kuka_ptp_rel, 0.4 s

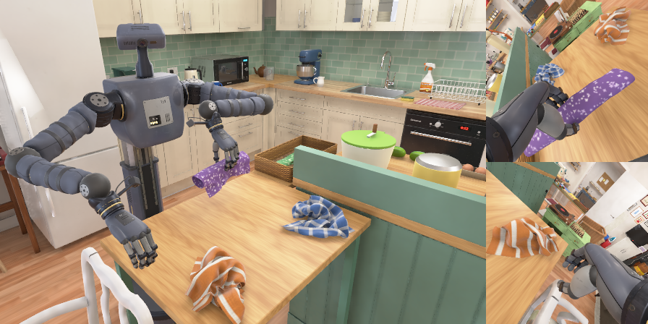R joints 52 66 -55 90 65 -43 15, 628 -398 123, 17 3 -98, 97 16 18, 29, tips 15 25 124, 21 69 125, 4 69 125, -12 69 122, -28 71 109. L joints 79 35 -83 132 50 -99 91, 424 73 170, -7 1 -100, -100 2 7, 41, tips 17 -15 125, 21 -71 126, 4 -70 126, -12 -68 122, -27 -65 109. Torso joints 749. Base. Camera 1286 -701 679, -64 66 -40, 72 69 -2

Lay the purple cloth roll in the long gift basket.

R: PTP_REL {A1 -0.04, A2 0.00, A3 -0.01, A4 -0.07, A5 0.06, A6 0.09, A7 -0.07}
R: GRIP(28.4)
L: PTP_REL {A1 0.05, A2 16.19, A3 1.28, A4 6.65, A5 2.40, A6 6.55, A7 -6.82}
L: GRIP(25.7)
